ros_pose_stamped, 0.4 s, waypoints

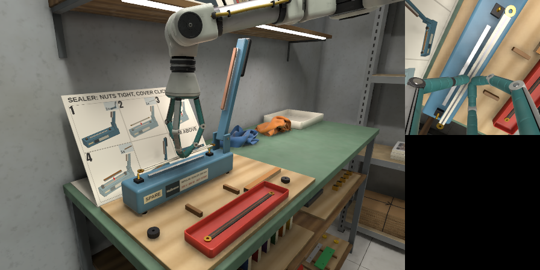R 624 -212 123, 1 2 -100, -100 6 -1, 2, tips 0 -13 198, 4 2 199, -4 2 199. Camera 198 204 342, 63 -73 -28, -76 -65 0
pose: {position: {x: 0.6240, y: -0.2122, z: 0.1226}, orientation: {x: -0.684, y: 0.729, z: 0.005, w: 0.010}}
gripper: {position: 0.0018}
thumb: {thumb_x: 0.0000, thumb_y: -0.0129, thumb_z: 0.1981}
index: {index_x: 0.0042, index_y: 0.0016, index_z: 0.1991}
middle: {middle_x: -0.0041, middle_y: 0.0018, middle_z: 0.1986}

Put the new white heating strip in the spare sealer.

pose: {position: {x: 0.6385, y: -0.2132, z: 0.1172}, orientation: {x: -0.684, y: 0.729, z: 0.005, w: 0.009}}
gripper: {position: 0.0035}
thumb: {thumb_x: 0.0000, thumb_y: -0.0055, thumb_z: 0.1956}
index: {index_x: -0.0087, index_y: -0.0054, index_z: 0.1931}
middle: {middle_x: 0.0079, middle_y: -0.0043, middle_z: 0.1933}
